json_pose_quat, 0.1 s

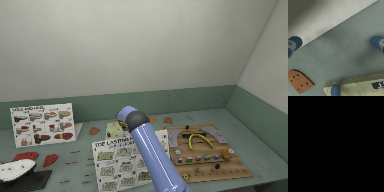R 541 133 42, -22 -22 -95, 82 49 -31, 118, tips 0 -67 147, 59 33 146, -58 33 147. Base. Camera 28 137 807, 82 -14 -56, -16 -99 0
{"arm": {"position": [0.541, 0.133, 0.042], "rotation": [0.044, -0.482, -0.862, 0.153], "gripper": 0.118, "thumb": [0.000, -0.067, 0.147], "index": [0.059, 0.033, 0.146], "middle": [-0.058, 0.033, 0.147]}, "base": [0.000, 0.000, 0.000]}

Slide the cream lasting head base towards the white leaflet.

{"arm": {"position": [0.558, 0.133, 0.056], "rotation": [0.042, -0.482, -0.862, 0.152], "index": [0.059, 0.034, 0.146]}}
